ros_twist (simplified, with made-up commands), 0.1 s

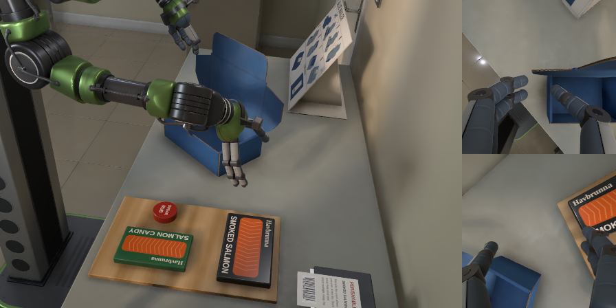R 626 -222 135, 47 11 -87, -32 -90 -28, 123, tips 0 -70 145, 12 69 147, -12 70 147. L 407 136 235, 29 29 -91, 71 -71 0, 32, tips 0 25 145, 12 -24 146, -12 -23 146. Base. Camera 642 -1070 757, -6 81 -59, 99 13 7

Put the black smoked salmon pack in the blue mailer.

right_twist: {linear: {x: 0.014, y: -0.148, z: -0.040}, angular: {x: 0.16, y: 0.41, z: -0.93}}
right_gripper: {position: 0.123}
right_thumb: {thumb_x: 0.000, thumb_y: 0.000, thumb_z: 0.000}
right_index: {index_x: 0.000, index_y: 0.000, index_z: 0.000}
right_middle: {middle_x: 0.000, middle_y: 0.000, middle_z: 0.000}
left_twist: {linear: {x: 0.000, y: 0.000, z: 0.000}, angular: {x: 0.00, y: 0.00, z: 0.00}}
left_gripper: {position: 0.032}
left_thumb: {thumb_x: 0.000, thumb_y: 0.000, thumb_z: 0.000}
left_index: {index_x: 0.000, index_y: 0.000, index_z: 0.000}
left_middle: {middle_x: 0.000, middle_y: 0.000, middle_z: 0.000}
cmd_vel: {linear: {x: 0.000, y: 0.000}, angular: {z: 0.00}}
